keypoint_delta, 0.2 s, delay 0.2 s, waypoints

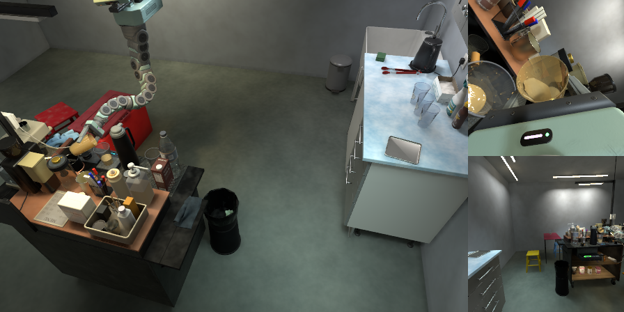R -926 1214 1290, -25 20 -95, -29 -95 -13, 79. Base. Camera 2230, -4 72 69, 100 5 0

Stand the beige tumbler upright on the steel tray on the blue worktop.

R504505501488483495504498501 B500500500
